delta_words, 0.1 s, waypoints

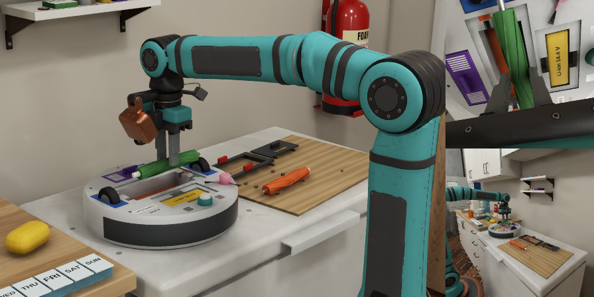R -116 547 1513, 0 100 0, 72 0 -70, 28. Camera 684, 0 33 94, 100 -1 0

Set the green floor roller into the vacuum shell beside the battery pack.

R left 13 down 28 near 12 tipaway 0 close 3
